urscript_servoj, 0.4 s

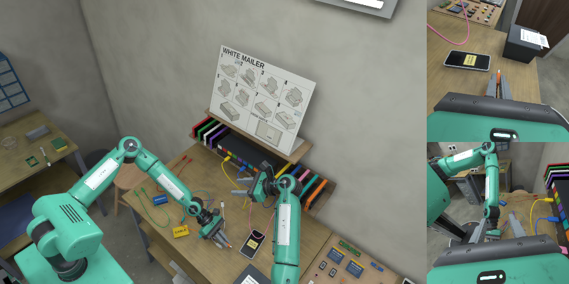R joints 86 37 -63 74 -42 89 -63, 638 -125 353, -30 83 -47, 94 34 0, 51. L joints 98 14 -122 98 -40 6 -47, 552 -151 66, 7 -82 -57, -99 -10 2, 8. Torso joints 528. Base. Camera 72 -541 1256, 52 50 -69, 69 -73 -1
servoj([1.5023, 0.6391, -1.0974, 1.2904, -0.7300, 1.5469, -1.1081]) # right
rq_move(137) # right
servoj([1.7158, 0.2480, -2.1302, 1.7096, -0.6986, 0.0980, -0.8161]) # left
rq_move(237) # left
set_torso([0.528])
set_base([0.000, 0.000, 0.0000])

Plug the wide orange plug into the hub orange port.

servoj([1.7100, 0.4123, -1.9352, 1.7323, -0.5937, 0.3816, -0.7833]) # left
rq_move(255) # left
set_base([0.000, 0.000, 0.0002])
